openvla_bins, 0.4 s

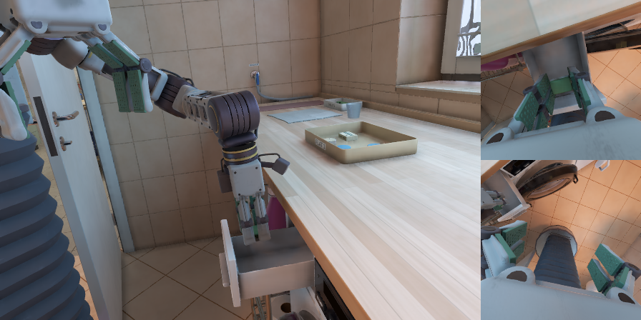R -159 -38 301, 9 95 31, -59 30 -75, 112. L 27 135 595, 17 93 32, 16 30 -94, 36. Camera 1155, -10 -95 -31

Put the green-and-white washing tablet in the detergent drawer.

128 128 128 128 128 128 255 137 181 146 128 128 128 73
